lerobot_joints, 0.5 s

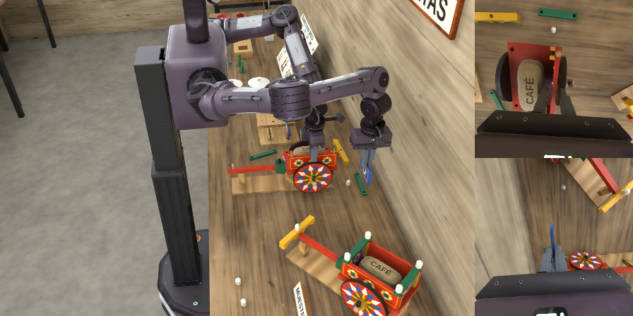R joints 119 44 -123 86 -79 21 38, 541 -301 256, 0 0 -100, -100 -1 0, 5. L joints 105 -13 -113 80 -67 18 5, 414 -130 165, 1 1 -100, 0 -100 -1, 22. Torso joints 800. Base. Camera 120 -1361 1153, 2 78 -62, 100 -7 -5
{"right_j1.pos": 118.8, "right_j2.pos": 43.9, "right_j3.pos": -123.3, "right_j4.pos": 86.1, "right_j5.pos": -78.8, "right_j6.pos": 21.0, "right_j7.pos": 37.9, "right_grip.pos": 4, "left_j1.pos": 105.2, "left_j2.pos": -13.4, "left_j3.pos": -112.7, "left_j4.pos": 80.5, "left_j5.pos": -66.6, "left_j6.pos": 18.3, "left_j7.pos": 5.0, "left_grip.pos": 20, "t1.pos": 800.3, "forward.pos": 0.0, "left.pos": 0.0, "turn_left.pos": 0.0}

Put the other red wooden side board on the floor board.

{"right_j1.pos": 118.8, "right_j2.pos": 43.8, "right_j3.pos": -123.2, "right_j4.pos": 86.1, "right_j5.pos": -78.8, "right_j6.pos": 21.0, "right_j7.pos": 38.0, "right_grip.pos": 0, "left_j1.pos": 107.8, "left_j2.pos": -9.3, "left_j3.pos": -109.8, "left_j4.pos": 85.1, "left_j5.pos": -69.1, "left_j6.pos": 18.7, "left_j7.pos": 7.6, "left_grip.pos": 20, "t1.pos": 800.4, "forward.pos": 0.0, "left.pos": 0.1, "turn_left.pos": 0.0}
